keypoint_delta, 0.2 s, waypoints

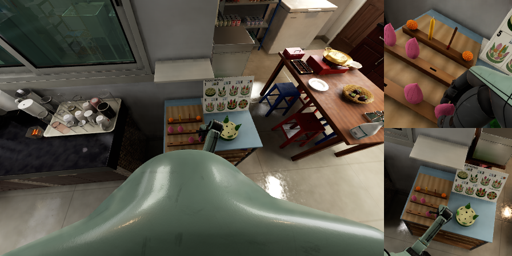R 74 884 426, -15 94 -31, -8 30 95, 17, tips 20 38 149, 31 75 150, 8 74 150, -14 48 80. Camera 952, 0 86 50, 100 0 0

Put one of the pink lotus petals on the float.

R500504499499503509501497491t500505500i500494500m500494500r500500500
